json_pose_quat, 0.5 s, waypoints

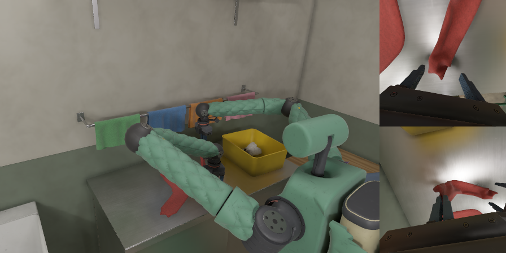R 824 -164 188, -1 -7 -100, -99 13 0, 4. L 620 -50 48, 0 0 -100, -43 -90 0, 84. Base. Camera -270 881 948, 70 -59 -40, -64 -77 3
{"right": {"position": [0.824, -0.164, 0.188], "rotation": [0.026, 0.661, -0.750, 0.025], "gripper": 0.004}, "left": {"position": [0.620, -0.050, 0.048], "rotation": [0.001, -0.976, 0.218, 0.000], "gripper": 0.084}, "base": [0.000, 0.000, 0.000]}

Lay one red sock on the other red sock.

{"right": {"gripper": 0.006}, "left": {"position": [0.627, -0.052, 0.015], "rotation": [-0.002, -0.976, 0.218, 0.000], "gripper": 0.088}}
